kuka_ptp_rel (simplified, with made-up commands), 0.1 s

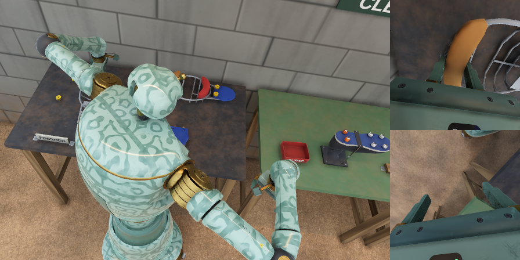R joints 50 84 -44 128 124 -113 79, 339 -378 206, 0 0 -100, -1 100 0, 110. L joints 76 108 -104 94 112 -67 136, 217 646 80, 0 1 -100, -72 -69 -1, 38. Torso joints 366. Base. Camera -234 -467 1218, 44 39 -81, 76 -64 11

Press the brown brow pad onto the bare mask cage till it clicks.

R: PTP_REL {A1 0.03, A2 -0.07, A3 -0.01, A4 -0.01, A5 0.03, A6 -0.10, A7 0.09}
L: PTP_REL {A1 -0.09, A2 -0.31, A3 -0.43, A4 -0.39, A5 -0.03, A6 0.60, A7 -0.36}
L: GRIP(28.3)
